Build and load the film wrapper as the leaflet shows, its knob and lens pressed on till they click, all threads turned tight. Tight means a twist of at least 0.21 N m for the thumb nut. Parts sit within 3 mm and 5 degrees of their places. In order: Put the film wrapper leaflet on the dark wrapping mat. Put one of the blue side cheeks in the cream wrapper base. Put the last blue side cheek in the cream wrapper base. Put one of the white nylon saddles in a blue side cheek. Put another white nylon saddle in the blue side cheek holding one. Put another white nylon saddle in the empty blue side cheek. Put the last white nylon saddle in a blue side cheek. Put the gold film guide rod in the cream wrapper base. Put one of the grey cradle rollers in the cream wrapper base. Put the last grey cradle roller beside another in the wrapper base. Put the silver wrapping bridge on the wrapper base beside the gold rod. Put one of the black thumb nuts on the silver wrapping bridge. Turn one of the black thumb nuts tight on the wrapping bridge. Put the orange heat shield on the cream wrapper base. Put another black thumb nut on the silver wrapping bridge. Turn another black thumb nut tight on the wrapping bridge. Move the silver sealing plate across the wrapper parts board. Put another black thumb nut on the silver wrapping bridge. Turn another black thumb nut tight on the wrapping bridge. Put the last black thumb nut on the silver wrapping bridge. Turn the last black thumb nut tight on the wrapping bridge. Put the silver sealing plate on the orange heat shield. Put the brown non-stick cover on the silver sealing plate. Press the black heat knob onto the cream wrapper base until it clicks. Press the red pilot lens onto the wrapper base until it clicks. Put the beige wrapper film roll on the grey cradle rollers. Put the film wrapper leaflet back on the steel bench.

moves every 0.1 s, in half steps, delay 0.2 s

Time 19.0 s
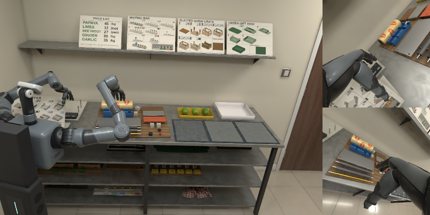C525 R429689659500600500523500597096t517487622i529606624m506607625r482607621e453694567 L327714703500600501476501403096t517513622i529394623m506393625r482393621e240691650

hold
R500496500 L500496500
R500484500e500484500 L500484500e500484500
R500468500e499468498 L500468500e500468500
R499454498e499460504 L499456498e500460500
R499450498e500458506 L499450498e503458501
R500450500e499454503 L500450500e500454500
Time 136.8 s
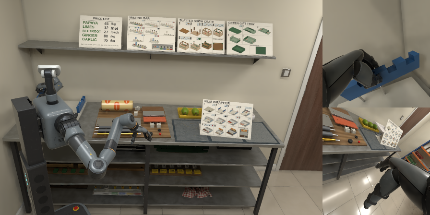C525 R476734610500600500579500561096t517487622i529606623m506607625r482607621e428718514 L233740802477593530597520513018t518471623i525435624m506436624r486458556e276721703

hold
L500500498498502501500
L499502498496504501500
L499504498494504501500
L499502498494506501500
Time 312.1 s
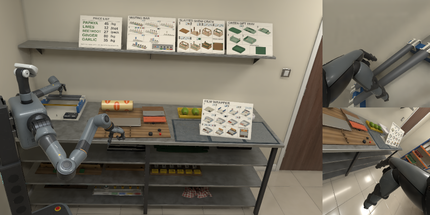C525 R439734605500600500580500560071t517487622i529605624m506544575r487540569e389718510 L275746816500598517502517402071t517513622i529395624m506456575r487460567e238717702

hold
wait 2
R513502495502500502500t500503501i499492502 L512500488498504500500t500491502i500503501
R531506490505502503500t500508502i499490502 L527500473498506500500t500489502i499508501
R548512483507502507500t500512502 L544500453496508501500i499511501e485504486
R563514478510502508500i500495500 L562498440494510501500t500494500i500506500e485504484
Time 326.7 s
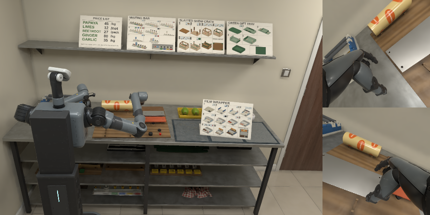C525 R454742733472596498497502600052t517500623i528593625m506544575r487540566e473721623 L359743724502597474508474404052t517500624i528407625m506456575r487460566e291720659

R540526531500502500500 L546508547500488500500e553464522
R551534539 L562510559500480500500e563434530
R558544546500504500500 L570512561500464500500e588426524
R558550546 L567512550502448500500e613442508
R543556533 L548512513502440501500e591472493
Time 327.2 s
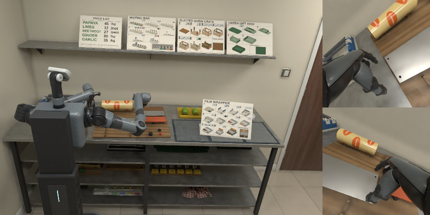C525 R462748739473596497498502600052t517500623i528593625m506544575r487540566e471721628 L369744733504596474517473405052t517501624i528407625m506456575r487460566e302711663

R523558517 L526512479502436501500e545492491
R505546505 L506510455504436499500e500502502
R500528498 L493514446502440500500e477500506
R498514499 L489534453500452500500e477500506
R500506500500502500500 L494550465499466502500e486502501
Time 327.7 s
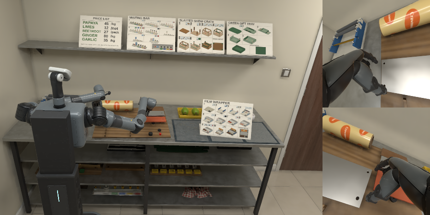C525 R472762747472596498499502600052t517500623i528593625m506544575r487540566e466722636 L380748734517597481564474427052t517501624i528407625m506456575r487460566e319703663

L499548480498482500500e490498502
L501534494e497492505
L498518500
hold
hold
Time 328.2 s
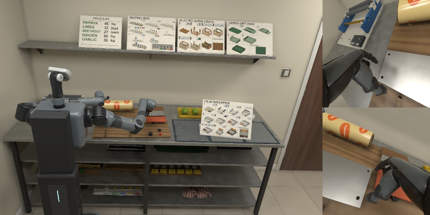C525 R471764747472596498500502600052t517500623i528593625m506544575r487540566e466722636 L379758727522597486581474447052t517501624i528407625m506456575r487460566e315703665

hold
hold
R498516500502500500500 L500516500500502502500
R498532500 L500534500
R498542500502500500500 L502542500498502500500
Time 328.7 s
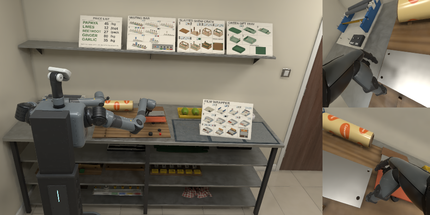C525 R471764747472596498500502600052t517500623i528593625m506544575r487540566e466722636 L379759727522597486581474447052t517501624i528407625m506456575r487460566e315703665

R496542501 L502542500
R496534499502500500500 L502534500500502500500
R496520499 L502522500
R498510499 L502510500
L500504500
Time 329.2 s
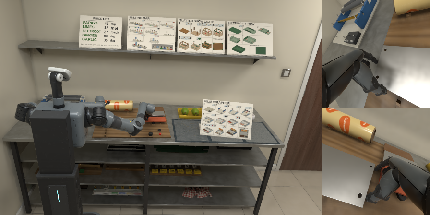C525 R471773747473596500500500600052t517500623i528593625m506544575r487540566e464726636 L379769727521597485580474446052t517501624i528407625m506456575r487460566e318707663

hold
L500500500
hold
R498504499 L502500501
R496504499 L504500501
R494504499 L506500501
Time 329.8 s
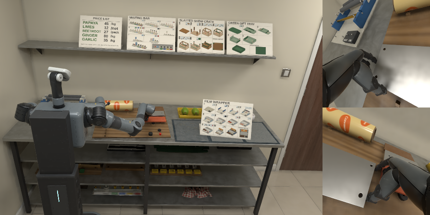C525 R471774747473596500500500600052t517500623i528593625m506544575r487540567e463726636 L379770727521597485580474446052t517501624i528407625m506456575r487460566e319707662

R492504500r500500501 L504500501
R491504498 L504500501
R491504498 L504502501i500502500
R491504498 L506500501e507490502
R490504500t502499501 L508500500i500503501e505488503
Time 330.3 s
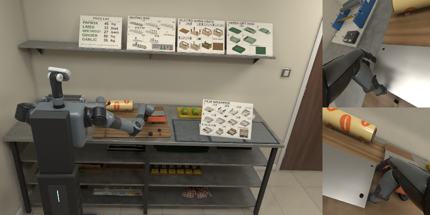C525 R470774747474596500500500600052t516500623i528593625m506544575r487540567e463727635 L380770727521597485580474446053t517501624i528405625m506456575r487460566e320707662

R490504500 Le504492501
Rr500500499 Li500505501
Li500507501
Rt502499500i500499500m500500499 Li499508501
Rr500500499 Li499509501
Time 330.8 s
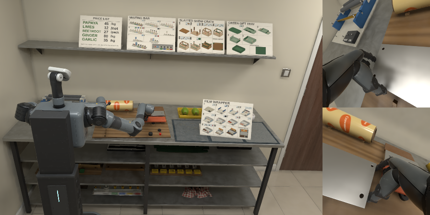C525 R470774747474596500501500600053t515499624i528593625m506544575r487540567e463726635 L381770727521597485581475447054t517501624i528403624m506456575r487460566e321705662

R489498498 L506494501
R487490499m500500499r500500499 L508486500i499509501
R489482498 L510478498i499510501
R490476500 L509476496
R489476498 L507478496i499512502
R489480498 L508480498i499512502
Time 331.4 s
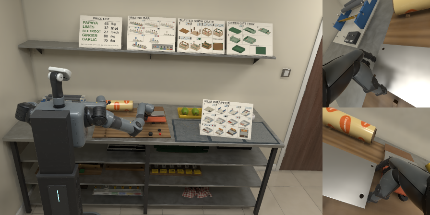C525 R469772747474596500501500600053t515499624i528593625m506544574r487540566e464726634 L381768728521597485581474447054t517501624i528403624m506456575r487460566e321705663

R490488500500498500500 Li499513502
Li499513501
Li499514501
hold
R487492499 L510492498
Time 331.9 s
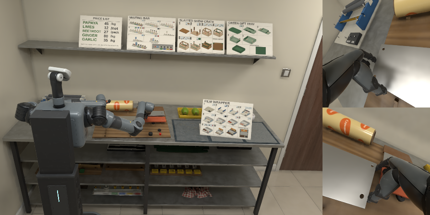C525 R469770747474597500501500600053t514499624i528593625m506544573r487540566e465725634 L380766728521597485581474447053t517501624i528406625m506456575r487460566e320703663

R487482499 L510482498i499513501
R490468500 L510466498
R490448500 L510450498
R487434499 L509436496i499513500
R487424499 L509424496i499513500e490460511
R485418497 L507418496i499513500e489444513
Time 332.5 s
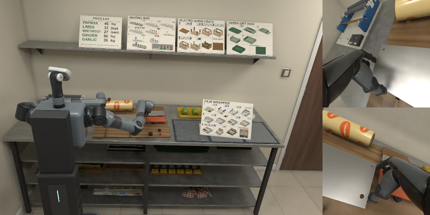C525 R470764747474597500501500600053t514499624i528593625m506544573r487540566e466724634 L380760728520597485581475447053t517501624i528406625m506456575r487460566e319701664

R468424495 L490424494e471436515
R449436492501498504500 L469436491i499512501e448436515
R427460489 L448460488e431448512
R414480484499498504500 L434482483e419472507
R407494483 L428494482500506498500i499512501
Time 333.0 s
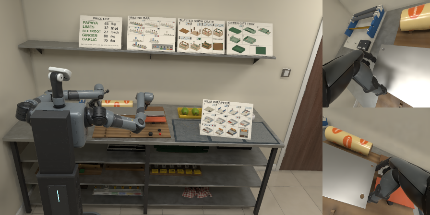C525 R466746746473596500502500600053t514499624i528593625m506544573r487540566e469719634 L376742727520597485581475447052t517501624i528408625m506456575r487460566e311688668

R408494485501498504500 L428496484
R409496483501498504500 L428496484i499512501
R409496481499498504500 L430494482
R409496481499498504500 L428494482e426492483
R409496483 L428496484501506498500
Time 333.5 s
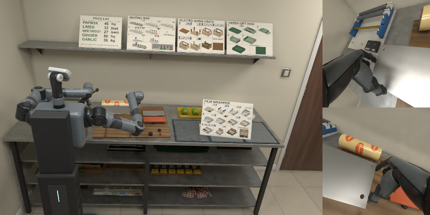C525 R445744742472596501502500600053t514499624i528593625m506544573r487540566e468724631 L355740724521597485581474447052t517501624i528407625m506456575r487460566e289685667

R409496483501500504500 L428496484
R409496483 L428496484500506500500
R411496482 L429496486500506500500
R409496483501498504500 L429496486i499511501
R409496481 L428496484e441488461
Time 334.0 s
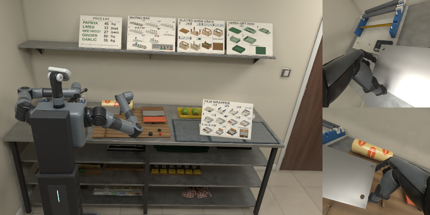C525 R423744738470595500503501600053t513499624i528592625m506544573r487540566e464728631 L334740720521597485580474446052t517501624i528408625m506456575r487460566e269684661

R409494481500500502500 L428494484501506498500e445482458
R409494481 L428494484e446486453
R409496481e473510523 L428496484
R409496483 L428496484500506500500
R411494482 L431494486e458496453
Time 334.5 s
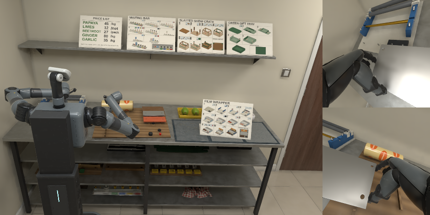C525 R402745734469595501504501600053t513499624i528592625m506544573r487540566e459733636 L312740717521597485580474445052t517501624i528407625m506456575r487460566e253682650

R411496480500500502500 L430498484e459510450
R409494481 L429496486e463498449
R409494481 L429496486
R409494481 L428494484501506498500
R411496480500500502500 L430496484i499511500
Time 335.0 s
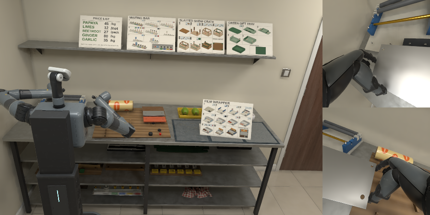C525 R380745730470595501504501600053t513499624i528592625m506544573r487540566e450735642 L291740714520597484579474445052t517501624i528407625m506456575r487460566e242680636

R411496480 L431496486
R411494480 L431496488502506500500
R413494482 L433496487
R424494483500500502500 L444496489
R435494485 L454496490
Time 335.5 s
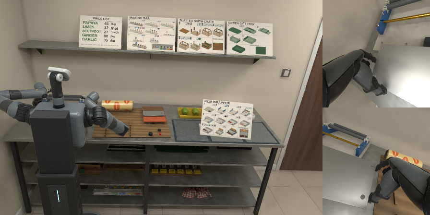C525 R359745726470595501505501600053t512499624i528592625m506544573r487540566e438737649 L269740710520597484579474444052t517501624i528407625m506456575r487460566e235677623

R452494487 L470494493i499511501
R465496490 L485494495
L498496499
R489494496
hold
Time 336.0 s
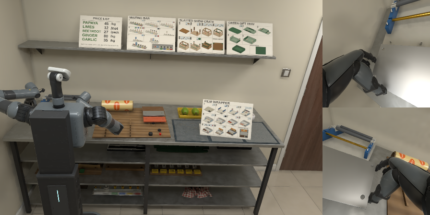C525 R345745724470595501505501600053t512499624i528592625m506544573r487540566e429737653 L256740708520597484579474444052t517501624i528407625m506456575r487460566e232675616

Li499511501
hold
Le498512499
Le495528497
Le495536497
Le498540500
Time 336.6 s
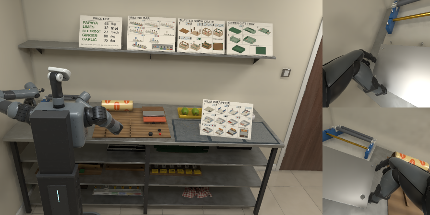C525 R345745724469595501505501600053t512499624i528592625m506544573r487540566e428737653 L255740708520597484579474444052t517501624i528407625m506456575r487460566e232676615

Re501496504 L513496501e498548500
Re500492502 Le499556502
Le502560501
Le504564501
L511498502502506500500e510568506
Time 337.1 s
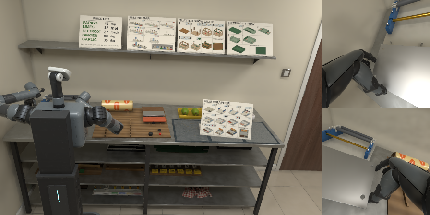C525 R345745724470595501505501600053t512499624i528592625m506544573r487540566e429737653 L255740708520597484579474444053t517501624i528407625m506456575r487460566e231687615

Le514574507
Le521578509
Le528580512
Li499512501e523556509
hold
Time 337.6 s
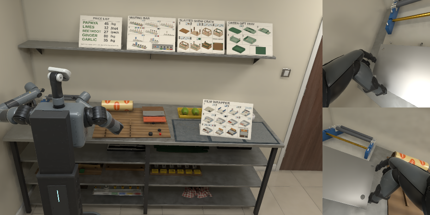C525 R345745724470595501505501600053t512499624i528592625m506544573r487540566e429737653 L255740708520597484579475444053t517501624i528406625m506456575r487460566e234706616

hold
Li499513501
hold
B501500500
B509500500
B523500500
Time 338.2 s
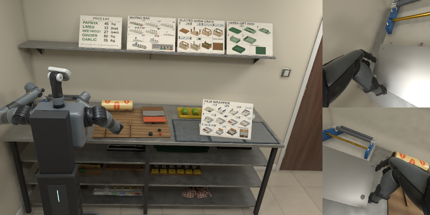C525 R345745724470595501505501600053t512499624i528592625m506544573r487540566e429737653 L255740708520597484579475444053t517501624i528406625m506456575r487460566e237713617

B538500500
B548500499
B552500499
Li499514501 B550500499
B542500499
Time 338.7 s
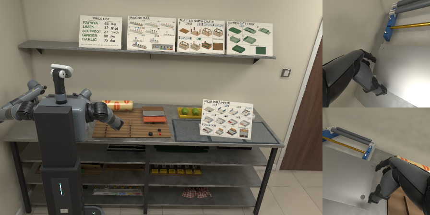C525 R343745741470595501505501600053t512499624i528592625m506544573r487540566e427737668 L254740726520597484579475444053t517501624i528406625m506456575r487460566e236713632

B529500500
B514500500
hold
hold
hold
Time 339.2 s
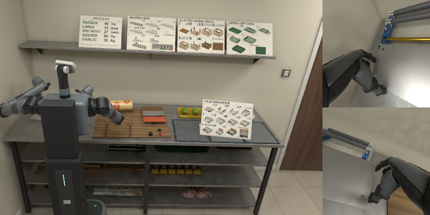C525 R342745758470595501506501600053t512499624i528592625m506544573r487540566e426737687 L253741743520597484579474444052t517501624i528407625m506456575r487460566e234713651

hold
hold
R485496508 L505498513
R479494517 L499496523
R473494531 L492496537
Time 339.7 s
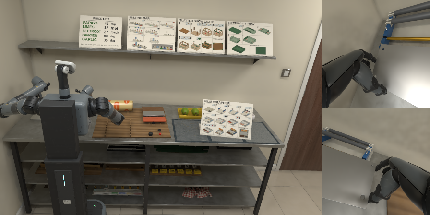C525 R342745758470595501506501600053t512499624i528592625m506544573r487540566e426737686 L252740742520597484579475444052t517501624i528407625m506456575r487460566e234713651

R468496545 L487498548
R464496556 L482500560
R462494563 L479498567
R460494563 L479496569
R460494563501500504500 L478496569
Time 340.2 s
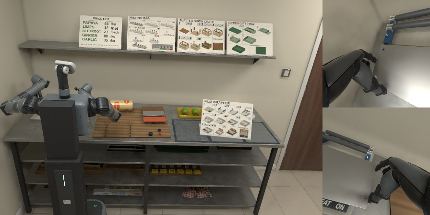C525 R337745770470595501505501600053t512499624i528592625m506544573r487540566e420733692 L247740754520597483578474444052t517501624i528408625m506456575r487460566e238712659

R458494564 L478496569
R458494564 L479498569i499511500
R461502559 L481504564
R465510550 L485512557504504499500i499510500
R474520529 L494524536
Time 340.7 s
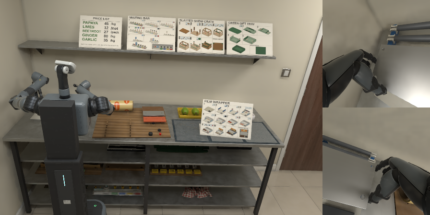C525 R329746788469595500505501600053t512499624i528592625m506544573r487540566e406723700 L238741772520596483578474444051t517501624i528409625m506456575r487460566e246707675

R482526511 L504532518i499509501
R487524499 L509528504i499509501
R491514496 L511518502i499508501
R491504496 L511508502
R491498496500498502500
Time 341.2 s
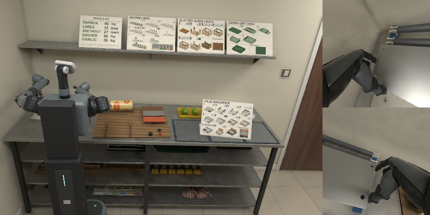C525 R326753795469595501506501600053t512499624i528592625m506544573r487540566e399720701 L236748779520597484578474443052t517501624i528408625m506456575r487460566e253706681

hold
hold
hold
R492494492500500502500 L511498502
R493496487500502500500 L509502502500506498500
R495498487500502500500 L509504504500508498500
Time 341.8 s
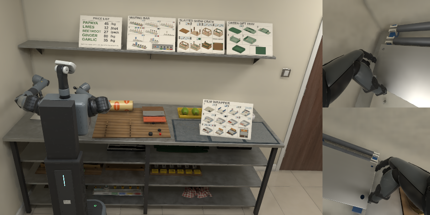C525 R326754795469595501505501600053t513499624i528592625m506544573r487540566e399720701 L236749779520597484578474443052t517501624i528407625m506456575r487460566e253707681

R493496489500502502500 Li499509500
L511498502
L511496502501504498500
hold
hold
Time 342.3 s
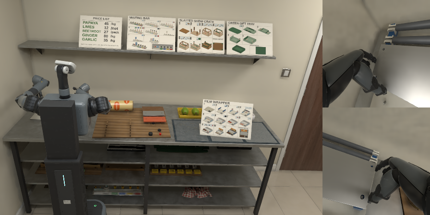C525 R326755793470595501507501600053t513499624i528592625m506544573r487540566e399722700 L236751779520596483577473442052t517501624i528408625m506456575r487460566e254707682

hold
R491496496500498500500 L510502500
R491500496 L510506500
R491502496 L508508500i499508501
R491502496e502496501 L509506502
R493502496 L511506502
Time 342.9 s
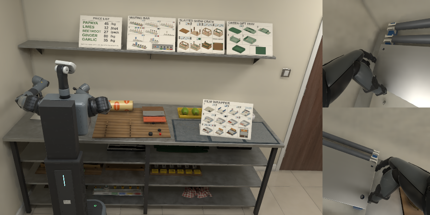C525 R326756793470595500507502600053t513499624i528592625m506544573r487540566e399722700 L236752779521596482577473442052t517501624i528408625m506456575r487460566e254708682

R493500498 L511506502
hold
R491494496 L508498500
Li499509501
hold
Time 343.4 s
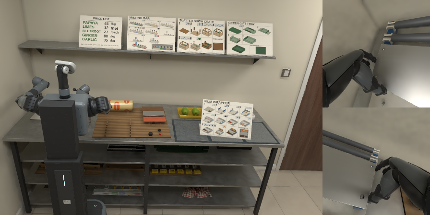C525 R326758793470595500507502600053t513499624i528592625m506544573r487540566e400722700 L236754779521596482577473442052t517501624i528407625m506456575r487460566e254708682

hold
R491498496502500500500 L508500500
R491504496501500498500 L508506500
R493506496501498498500 L508510500
R493504496501498498500 L507508502i499510501
R493500498501500498500 L509504502
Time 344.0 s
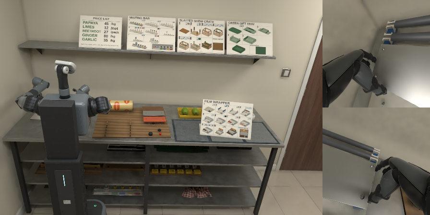C525 R326759793472596501507501600053t513499624i528592625m506544573r487540566e399722700 L236755779521596483577473442053t517501624i528407625m506456575r487460566e254709681

L509500502501502498500
R492494500
R492494500500498502500 L506500501
R491494496 Li499508501
R490494494500500502500 L506500501
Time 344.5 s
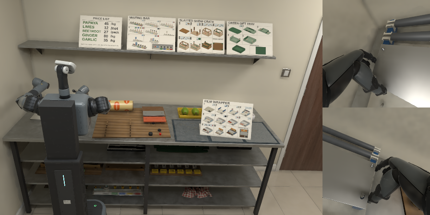C525 R326760793474597501507501600053t513499624i528592625m506544573r487540566e398722700 L236756779521596483577473442052t517501624i528408625m506456575r487460566e255709682

R490494494
L508502498
R493494496 L509502496i500507500
hold
L510500498i500507500
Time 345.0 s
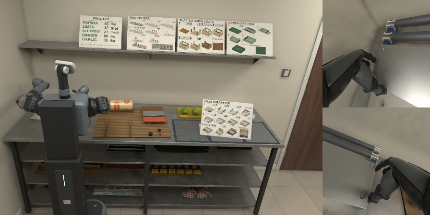C525 R326760793474596501507501600053t513499624i528592625m506544573r487540566e398722700 L235757779521596483577473442052t517501624i528408625m506456575r487460566e255709681

R495496495 L510500500
L509500502
R495496497 L509500502500504500500
R496496499
R494496501 Li499507501
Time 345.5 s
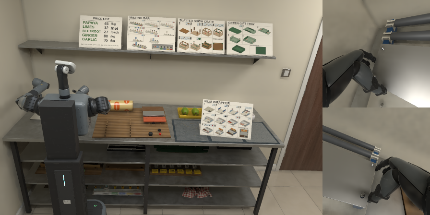C525 R326760793474596501507501600052t514500624i528593625m506544573r487540566e399722700 L236757779521596483577473442052t517501624i528407625m506456575r487460566e254710681

L509502502
L507502502
R491498498
R491498496 L505502503
L506502501
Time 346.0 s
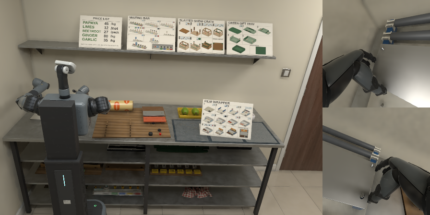C525 R326760793474596501507501600053t514499624i528592625m506544573r487540566e398722700 L236757779521596483576473441052t517501624i528408625m506456575r487460566e255710681

Lr500500501
L508496500
hold
L508496500
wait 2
R497496497 L504496501
R501496498 L500496502
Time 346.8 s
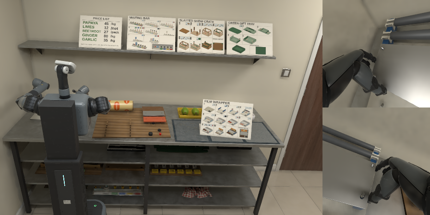C525 R326761793474596501507501600053t514499624i528592625m506544573r487540566e398722700 L236758779521596483576473442052t517501624i528407625m506456575r487460567e255710681

R503498497 L498496500
R506496499r500500499 L498496499
R510488498t502500500 L493490498i500504501
R512480497 L491480498
R510472500 L494468499i500501501e489480498
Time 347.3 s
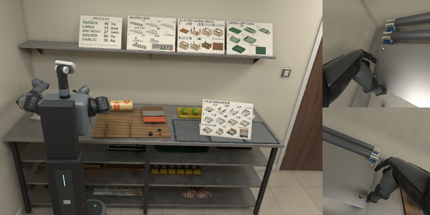C525 R327760793473596501506501600053t516499624i528592625m506544573r487540565e399722700 L235757779521596483576473441051t517501624i527410625m506456575r487460567e255710681

R506464501 L496462499i500499500e489480498
R504460501 L496460499i501497499
R502462501 L498462499i501496499
R500470500 L500470500
R500478500 L500480500i500497500
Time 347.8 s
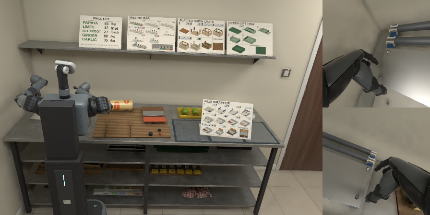C525 R329752793473596501507501600053t517499624i528592625m506544573r487540565e402721701 L233748779521596483576473440051t517501624i527410626m506456575r487460567e253706681

R500490500 L500490500
R500496500
hold
hold
L502498500
hold
